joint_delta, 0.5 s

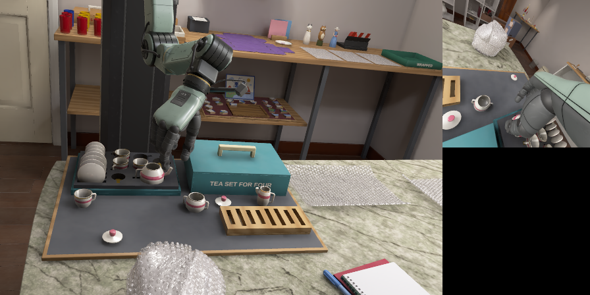R joints -10 12 97 -33 -91 57, 619 -11 109, -1 -1 -100, 60 -80 0, 30, tips 19 22 149, 20 90 150, 8 52 90, -13 49 79. Torso joints 694. Base. Camera 1435 -238 557, -84 34 -43, 31 94 14

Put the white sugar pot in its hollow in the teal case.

R474580323500585554500t500501500i500500500m500500500r500500499 B500500500
